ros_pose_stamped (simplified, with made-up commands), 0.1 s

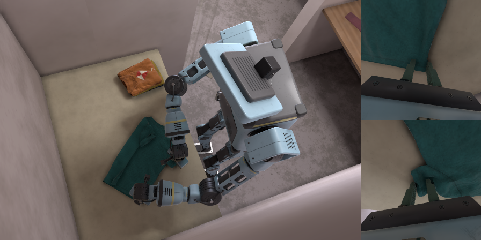R 326 132 22, -1 1 -100, 47 -88 -1, 26. L 536 286 19, 0 0 -100, -75 66 0, 29. Base. Camera 558 492 1670, -17 -33 -93, -97 20 11
right_pose: {position: {x: 0.3262, y: 0.1321, z: 0.0225}, orientation: {x: -0.970, y: -0.244, z: 0.003, w: 0.005}}
right_gripper: {position: 0.0264}
left_pose: {position: {x: 0.5365, y: 0.2858, z: 0.0194}, orientation: {x: -0.411, y: 0.912, z: 0.002, w: 0.000}}
left_gripper: {position: 0.0287}
base: {forward: 0.0000, left: 0.0000, turn_left: 0.000}

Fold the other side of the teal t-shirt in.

right_pose: {position: {x: 0.3262, y: 0.1322, z: 0.0225}, orientation: {x: -0.970, y: -0.243, z: 0.003, w: 0.005}}
right_gripper: {position: 0.0263}
left_pose: {position: {x: 0.5364, y: 0.2859, z: 0.0193}, orientation: {x: -0.411, y: 0.911, z: 0.001, w: 0.001}}
base: {forward: 0.0001, left: 0.0000, turn_left: 0.000}
